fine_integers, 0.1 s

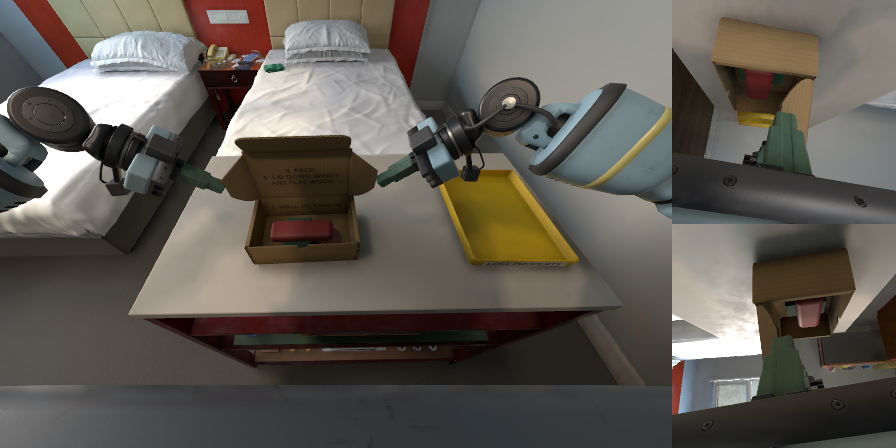R 550 -95 973, 4 74 -67, -99 -5 -11, 0. L 531 227 974, 13 -73 -67, 99 8 11, 0. Base. Head 0 52. Camera 200 0 1273, 62 0 -78, 0 -100 0
55007,-9457,97345,-17833,16109,6778,0,53130,22740,97395,16643,17110,-6223,0,0,0,0,4,9000

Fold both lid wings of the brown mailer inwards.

53311,-7560,97142,-17844,16063,6839,0,51734,20644,97191,16636,17077,-6276,22,3,-8,-3,25,8995
